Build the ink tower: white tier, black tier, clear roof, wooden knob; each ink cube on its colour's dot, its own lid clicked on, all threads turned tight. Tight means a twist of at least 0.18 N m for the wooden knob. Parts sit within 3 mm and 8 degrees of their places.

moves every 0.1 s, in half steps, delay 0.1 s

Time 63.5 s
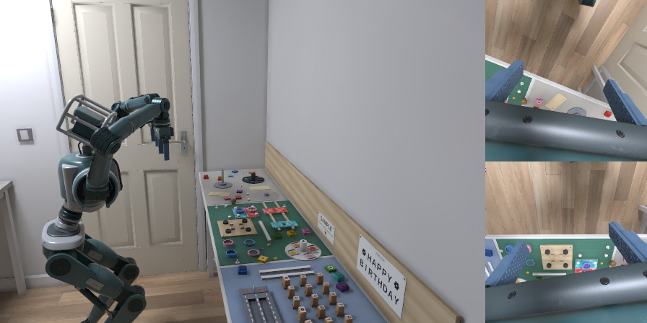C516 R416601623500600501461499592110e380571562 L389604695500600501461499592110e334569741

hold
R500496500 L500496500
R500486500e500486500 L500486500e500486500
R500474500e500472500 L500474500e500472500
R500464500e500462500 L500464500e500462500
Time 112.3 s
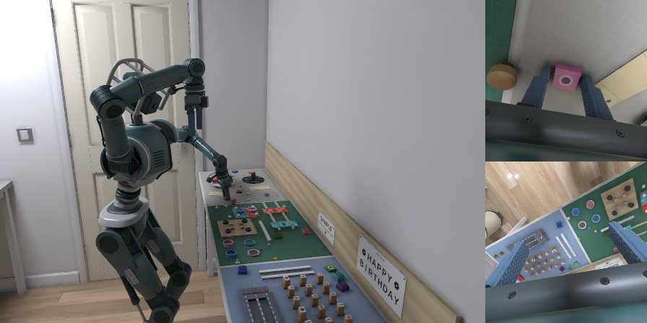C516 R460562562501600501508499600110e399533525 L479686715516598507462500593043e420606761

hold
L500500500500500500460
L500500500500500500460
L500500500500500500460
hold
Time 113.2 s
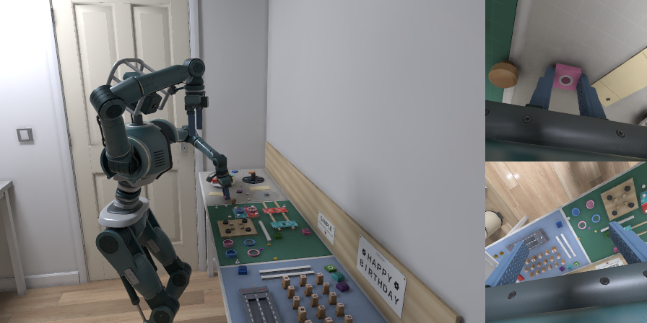C516 R460562562501600501508499600110e399533525 L479684715516598507462500592031e419605761

L560434455
L581454439500498500500
L593478428
L599494425500498500500
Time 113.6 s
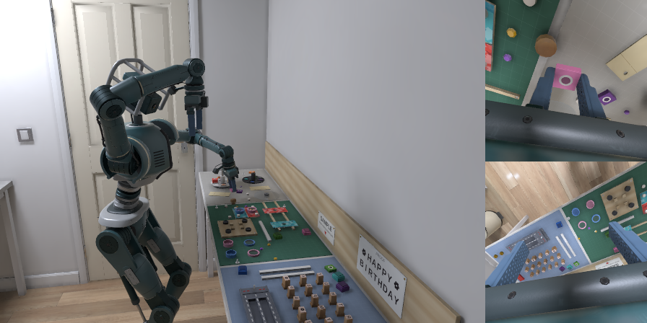C516 R460562562501600500508499600110e399533525 L490671707516599507461500592031e430609757

L599496425
L599498425499498497500e588520420
L598498427499498497500
L595498427501498498500
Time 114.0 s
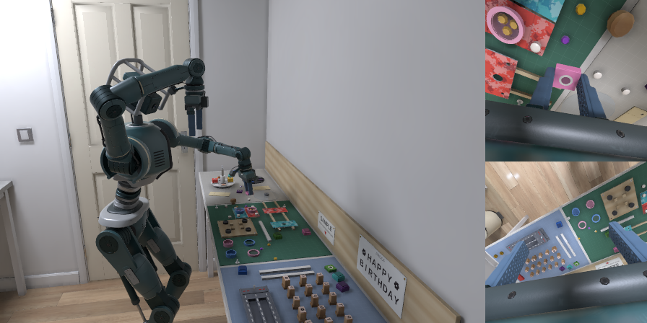C516 R460562562501600500508499600110e399533525 L515670688515599507460500591031e455618735

L592498430
L572498445
L551500462
L528500482499498497500
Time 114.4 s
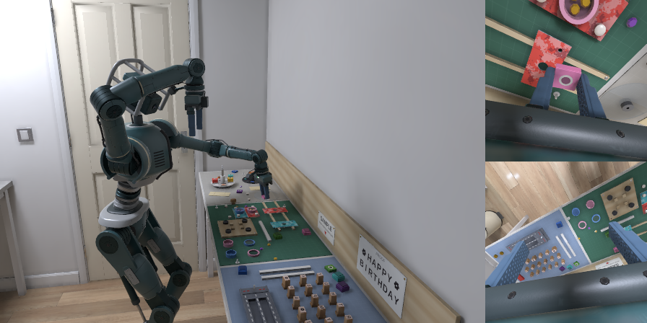C516 R460562561501600500508499600110e399533525 L532669675515599507459499591031e466618718

hold
hold
L499502502
hold
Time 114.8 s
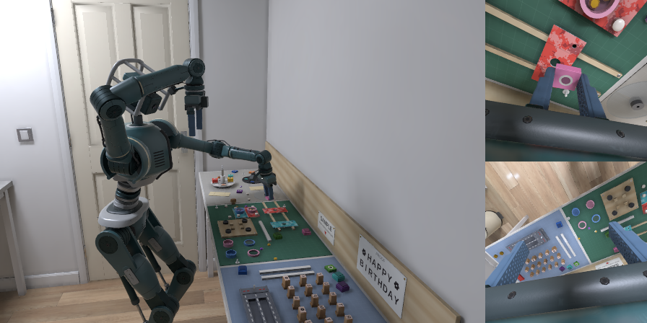C516 R460562562501600500508499600110e399533525 L534669673516598507458500591031e467618717

hold
B504498496
B514493483
B527485466
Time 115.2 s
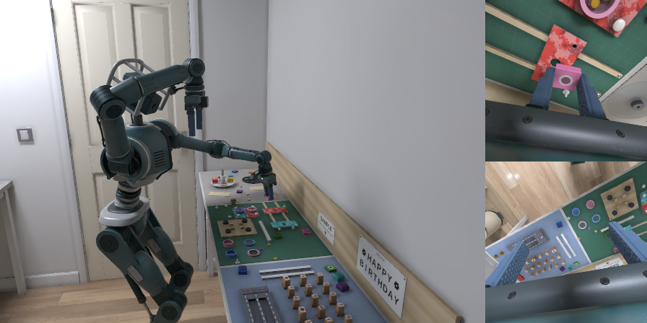C516 R460562561501600500509500600110e399533523 L536669671516598507459500591031e471618714

B539478451
B545474443
B546474442
B541477448
